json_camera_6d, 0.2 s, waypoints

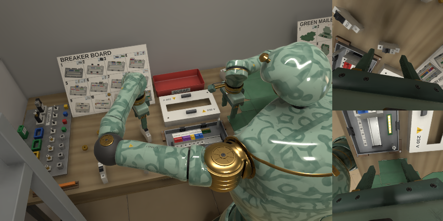R 261 -3 1076, 4 67 74, -31 -70 64, 64. L -107 40 1083, 4 67 74, -47 -64 61, 64. Base. Camera 1761, -5 -67 -74
{"right": {"position": [0.261, -0.003, 1.076], "rotation": [-0.951, 0.253, -0.179, -0.308, -0.699, 0.645], "gripper": 0.064}, "left": {"position": [-0.107, 0.040, 1.083], "rotation": [-0.880, 0.377, -0.288, -0.473, -0.639, 0.607], "gripper": 0.064}, "base": [0.000, 0.000, 0.000]}

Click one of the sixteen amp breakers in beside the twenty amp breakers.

{"right": {"position": [0.319, -0.028, 1.095], "rotation": [-0.911, 0.333, -0.242, -0.408, -0.663, 0.627], "gripper": 0.064}, "left": {"position": [-0.094, 0.048, 1.114], "rotation": [-0.865, 0.398, -0.306, -0.500, -0.627, 0.597], "gripper": 0.064}, "base": [0.000, 0.000, 0.000]}
